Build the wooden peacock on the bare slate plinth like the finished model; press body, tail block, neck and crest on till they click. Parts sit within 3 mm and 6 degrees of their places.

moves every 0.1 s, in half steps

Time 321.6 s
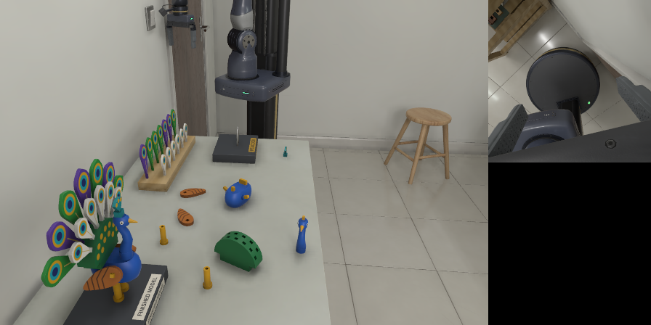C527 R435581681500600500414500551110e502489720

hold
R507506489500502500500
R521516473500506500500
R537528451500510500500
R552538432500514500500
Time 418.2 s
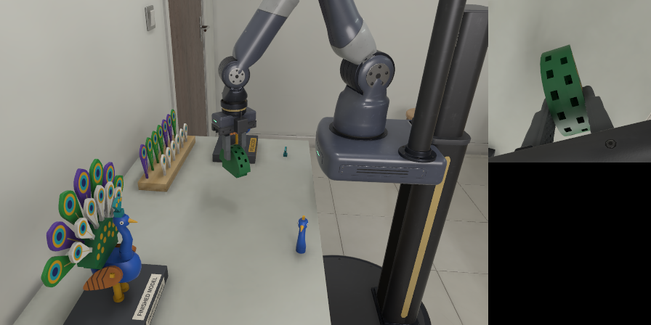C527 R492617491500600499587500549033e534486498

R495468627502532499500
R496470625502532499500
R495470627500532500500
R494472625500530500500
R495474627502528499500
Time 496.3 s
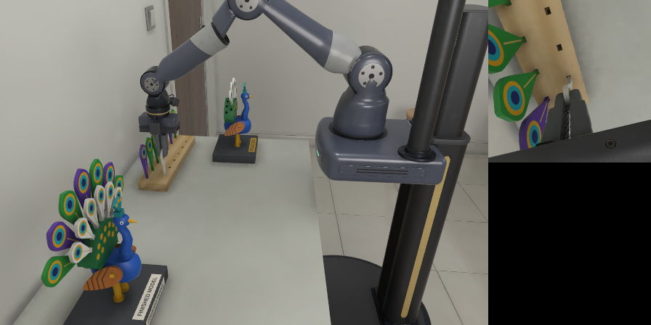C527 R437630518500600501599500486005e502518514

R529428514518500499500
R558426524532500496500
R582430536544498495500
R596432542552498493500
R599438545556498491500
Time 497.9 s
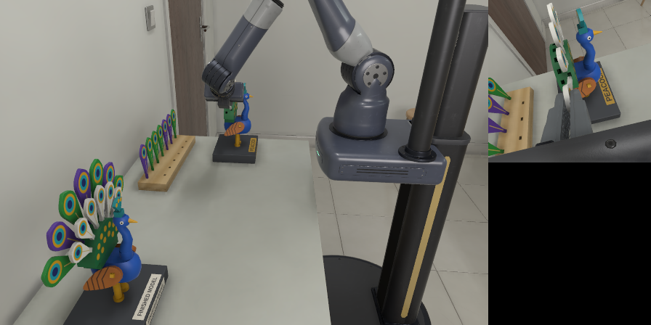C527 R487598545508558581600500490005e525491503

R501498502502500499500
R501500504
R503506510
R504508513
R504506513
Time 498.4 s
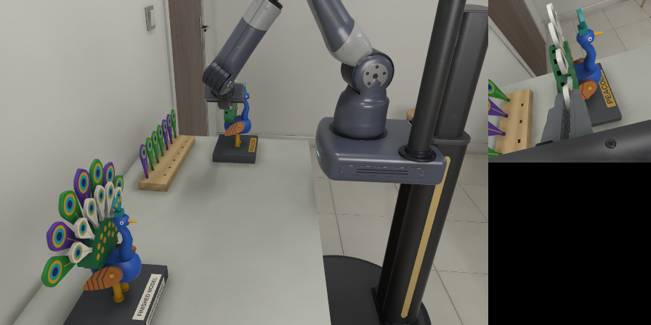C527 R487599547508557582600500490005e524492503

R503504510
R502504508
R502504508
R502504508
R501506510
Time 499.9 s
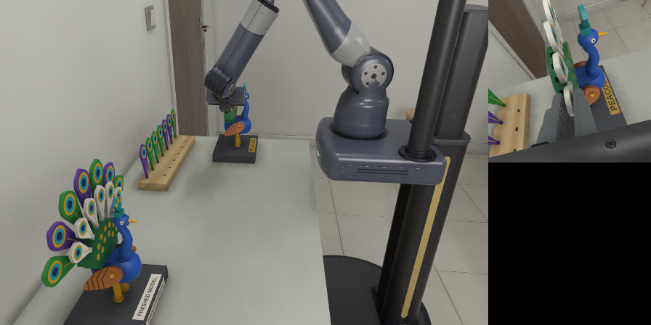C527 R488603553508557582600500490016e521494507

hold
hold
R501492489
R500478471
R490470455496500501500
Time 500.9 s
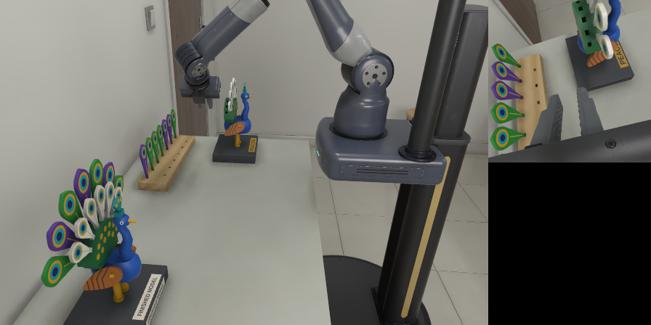C527 R466599537507579561599500489020e524492505

R378526478442502507500
R377528481440504508500
R375534482440504508500
R378540483444502507500
R396544488454502506500
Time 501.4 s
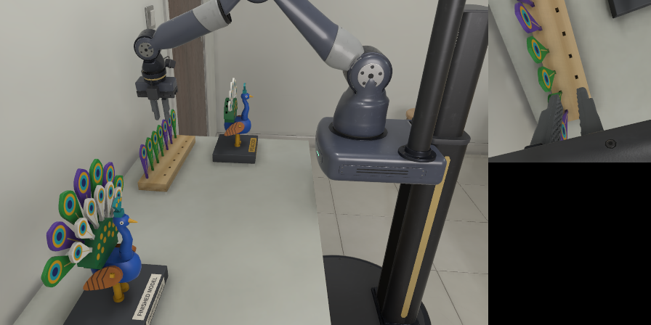C527 R433608532503599513599498486020e508509516

R427550493466502504500
R459542496478500503500
R487520498
R498504501
hold
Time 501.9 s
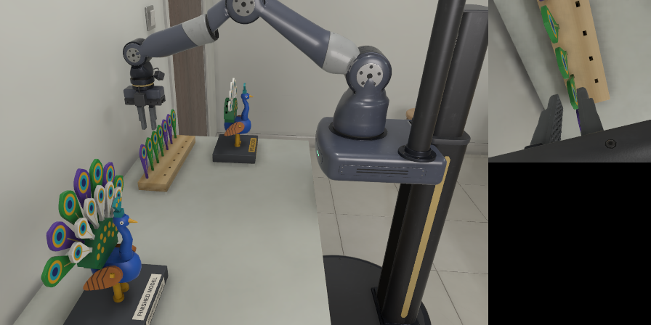C527 R425615530502600500599498487020e501521521

R502500501
hold
R501500498
R500512485500502500500
R500524473
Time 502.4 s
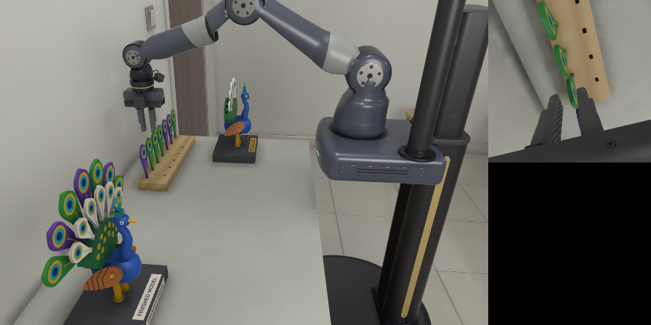C527 R425617528502600500599498486020e501522520

R501534475
R502538485
R503536495
R502526499
R502514501
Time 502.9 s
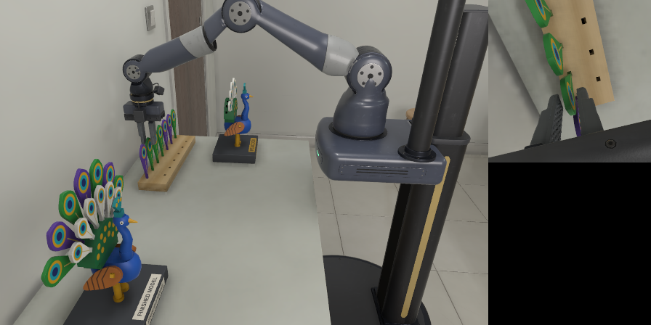C527 R425626525502600500599498486020e498526518

hold
hold
R502498501501500502486
hold
R502498499
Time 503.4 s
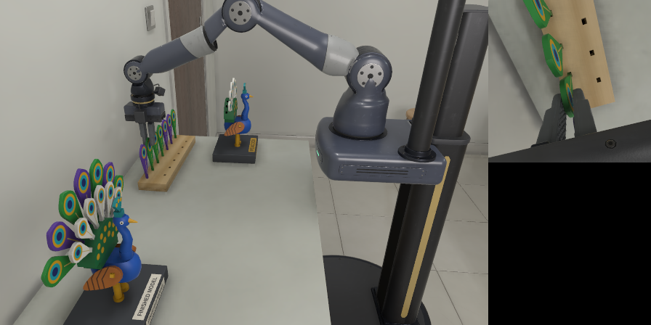C527 R425626526502600500599498486007e498526518

hold
R502494499
R501472502
R502450501502500499500
R520438502510500499500
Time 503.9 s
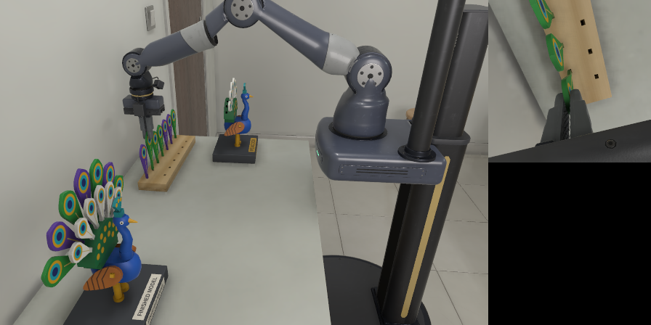C527 R425619526502600501599498486005e500523518

R542438502524498497500
R573442501543498495500
R597452502555498494500
R606460503561498494500
R606468505565498493500
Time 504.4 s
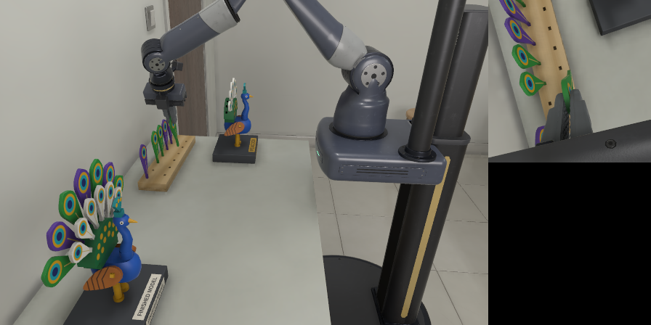C527 R447606527505590544599501487005e511504507

R604472506566496490500
R605472508564498491500
R610472511562498492500
R613476514562498492500
R591486525548500494500
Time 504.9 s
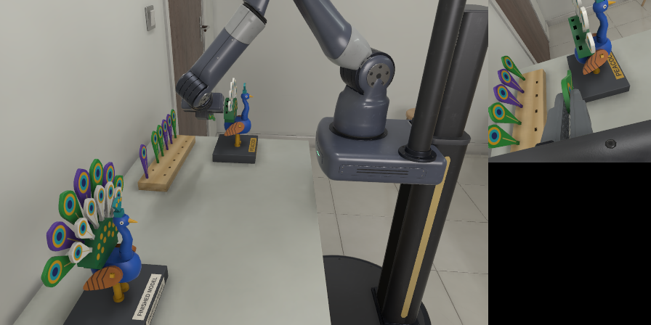C527 R475599529508551586599500490005e517500493

R568496532534500496500
R539500524518500497500
R513502509506500498500
hold
hold
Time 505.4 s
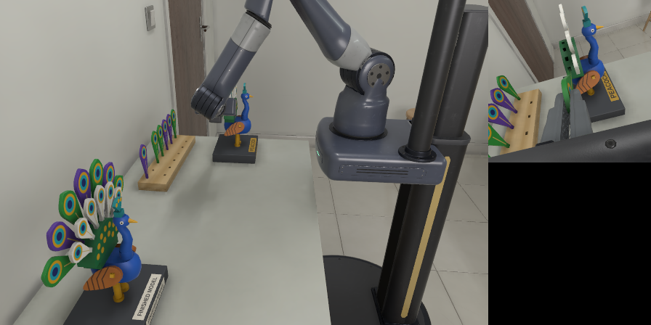C527 R482600533509541591600500490005e516501491

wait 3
R502500501
hold
hold
R503502510
R505504515
R505504515
R503502511
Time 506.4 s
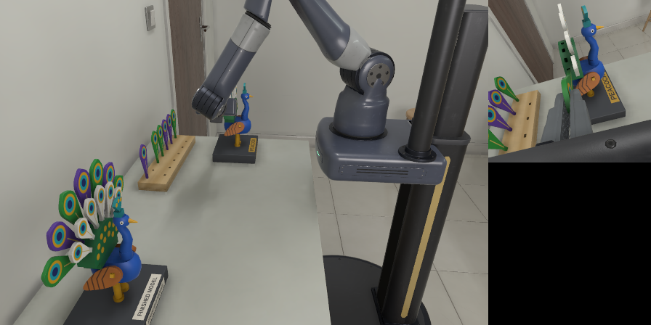C527 R482600535509541591599500490005e516502492

R503502510
R502502508
R502502508
R503504511
R505506515
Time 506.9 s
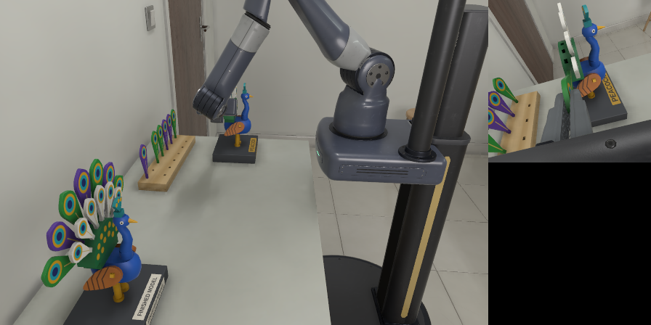C527 R482601538509541591600500490005e515502494

R503506518
R503506518
R503506518
R504504513
R503502510
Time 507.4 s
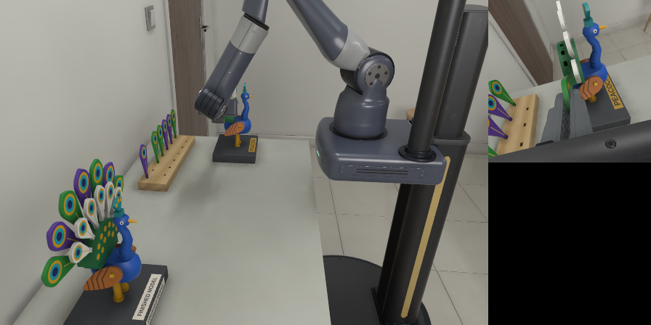C527 R483603542509541591599500490005e514503496

hold
hold
R502500506500500500505
hold
R503500503
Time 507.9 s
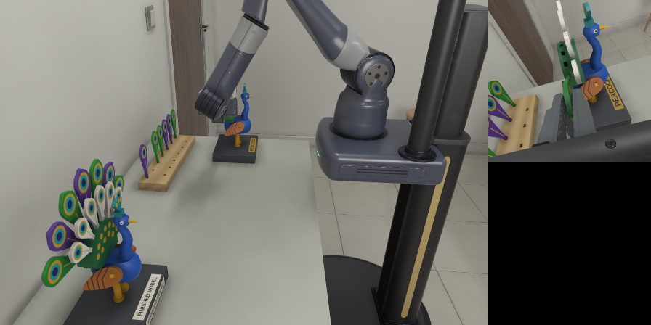C527 R483604542509541591599500490010e514503496

hold
R501494489
R498484471
R494478454
R491476442496500501500
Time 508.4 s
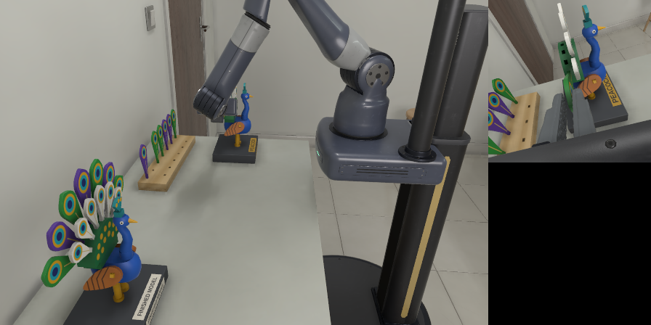C527 R482601537509541591600500490010e515502493

R472480444486500502500
R444490452471502502500
R421504466457502505500
R406514474448502507500
R402518482444502507500
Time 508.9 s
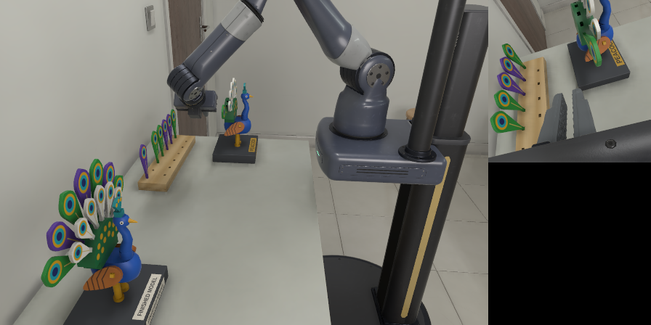C527 R466600524508566575599500489010e517499494

R404520485442502507500
R404520487442502507500
R407522489442502507500
R405526489442502507500
R400532488442504507500
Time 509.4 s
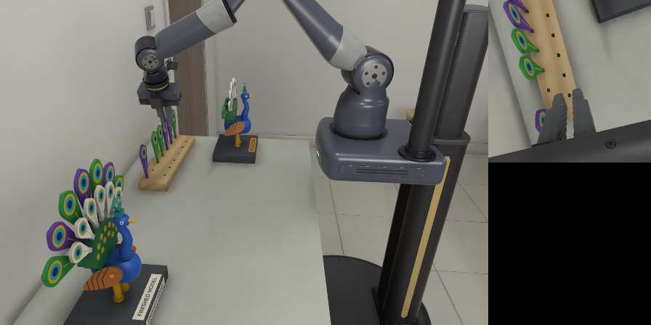C527 R439606519505595530599499487010e509507506

R409540490450504507500
R434546495462502505500
R461538497476500503500
R487518500488500502500
hold
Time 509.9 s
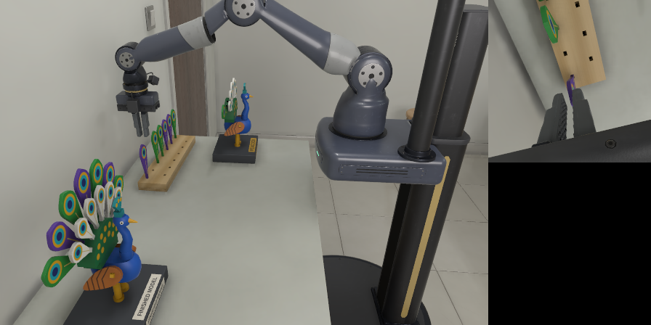C527 R424615517502600500599498486010e500522514

hold
hold
R499508490500500500510
R498518480
R499528477501500502500
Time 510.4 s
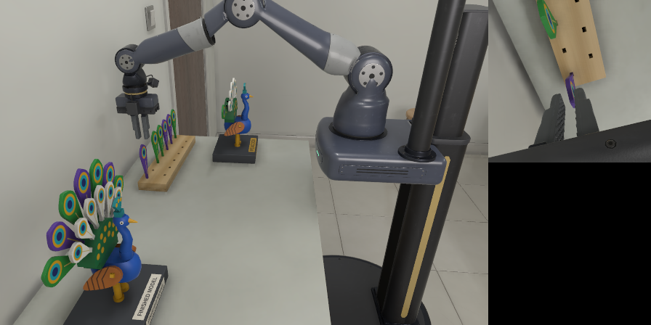C527 R423617515502600499599498486019e499523513

R501534481
R503538489
R503536495
R502522501
R502508501
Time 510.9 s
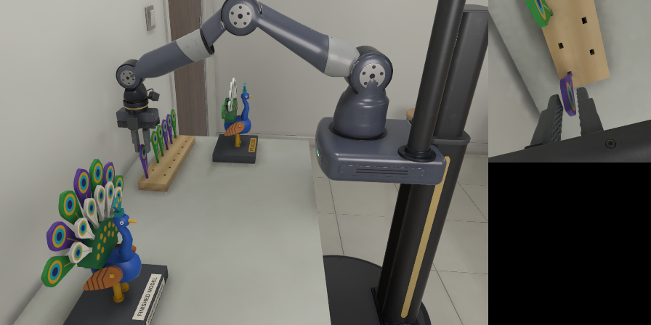C527 R423626513502600500599498486020e497527511

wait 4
R502496499
hold
hold
hold
R501498502500500500486
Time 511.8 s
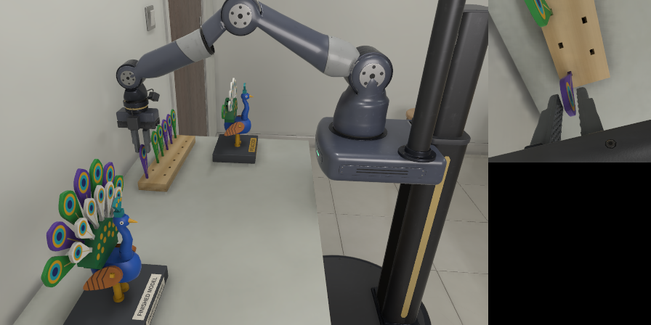C527 R423626512502600500599498486020e498527511

hold
hold
hold
hold
hold
R502484501
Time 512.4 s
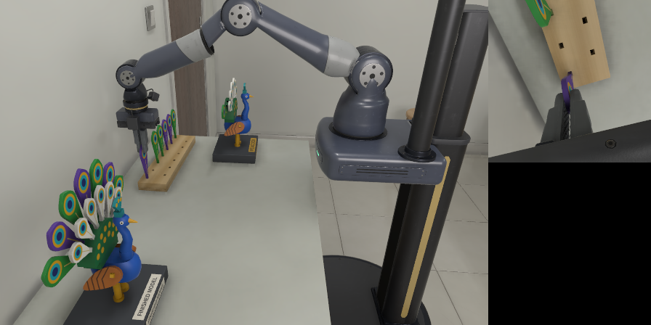C527 R423626513502600500599498486005e497527511

R502462499
R504438501
R512422505
R529410512504500499500
R554408519510498499500
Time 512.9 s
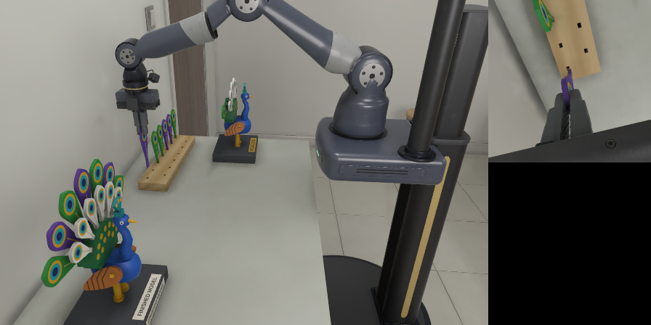C527 R426609514502600501599498486005e503517512

R576416529522498497500
R593428539536498495500
R602440546550498493500
R607448549556496493500
R607456551558496493500
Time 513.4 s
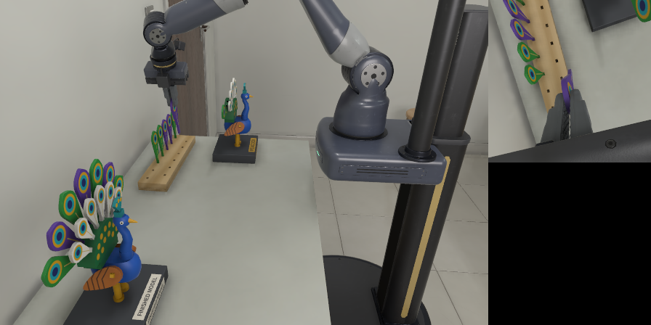C527 R450591524504593535599500488005e521494507

R610460552558496493500
R612466554550498493500
R611476554536498495500
R595490553522500497500
R569506548510500499500
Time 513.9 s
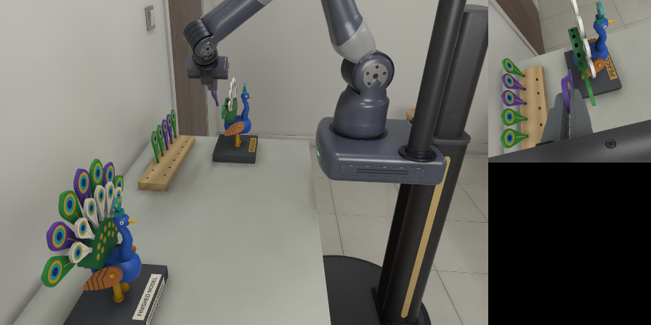C527 R478583538506573568600501490005e536484505

R542512535
R518508518
R506502505
hold
hold
hold
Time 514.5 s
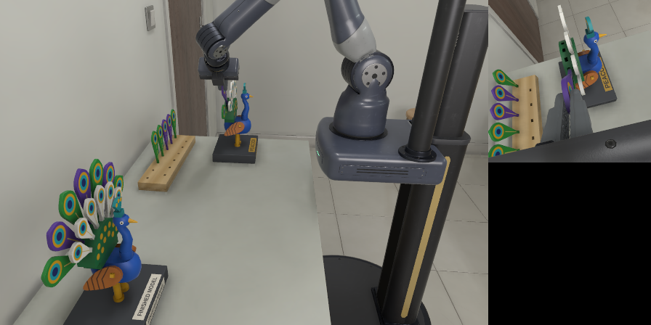C527 R483585543507572569600500490005e538482506

hold
R500500500
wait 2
R502500501
hold
R501500502
R500506506
R499510511
R502510512
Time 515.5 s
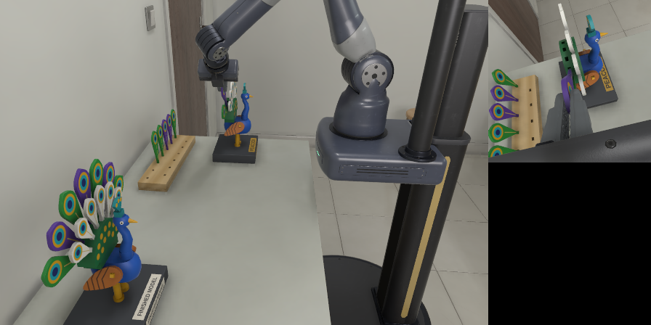C527 R483587544507572569600500490005e537483507

R503506510
R502504508
R502504506
R502506506
R502508508
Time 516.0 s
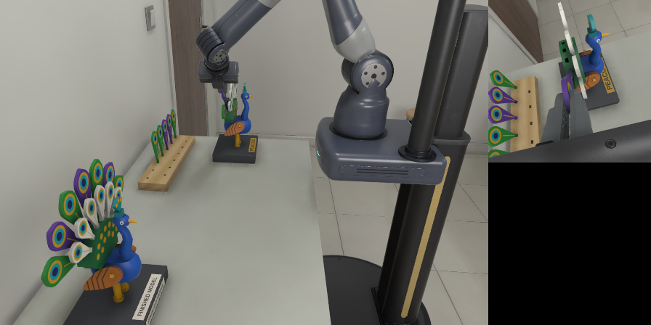C527 R483588546507572569600500490005e536484507

R503510511
R502512514
R502512514
R503512511
R503508510
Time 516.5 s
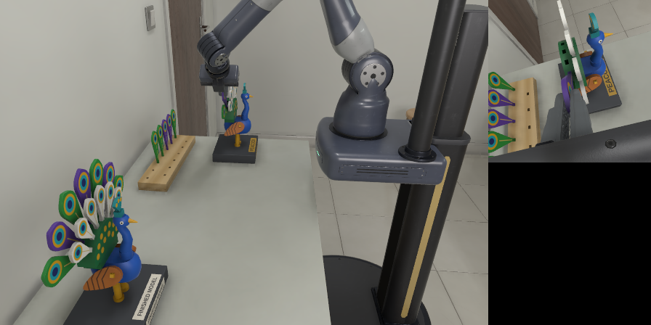C527 R483592549507572569600500490005e534485509

R502506508
hold
hold
R501502504500500500505
hold
